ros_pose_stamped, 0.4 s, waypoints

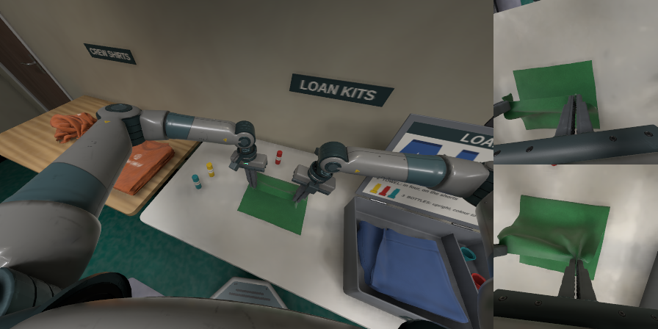R 489 -152 129, 4 15 -99, -24 -96 -16, 5. L 536 29 129, -4 -15 -99, 24 96 -15, 5. Base. Head 7 49. Camera 134 8 720, 65 8 -75, 12 -99 0
right_pose: {position: {x: 0.4892, y: -0.1525, z: 0.1290}, orientation: {x: -0.990, y: 0.121, z: -0.011, w: 0.078}}
right_gripper: {position: 0.0046}
left_pose: {position: {x: 0.5365, y: 0.0295, z: 0.1293}, orientation: {x: -0.123, y: -0.989, z: 0.076, w: 0.011}}
left_gripper: {position: 0.0046}
base: {forward: 0.0000, left: 0.0000, turn_left: 0.000}
head: {pan: 0.121, tilt: 0.851}

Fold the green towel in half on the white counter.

right_pose: {position: {x: 0.4515, y: -0.1484, z: 0.0957}, orientation: {x: -0.990, y: 0.122, z: -0.010, w: 0.072}}
right_gripper: {position: 0.0000}
left_pose: {position: {x: 0.5003, y: 0.0399, z: 0.0960}, orientation: {x: -0.121, y: -0.990, z: 0.071, w: 0.011}}
left_gripper: {position: 0.0000}
head: {pan: 0.121, tilt: 0.850}
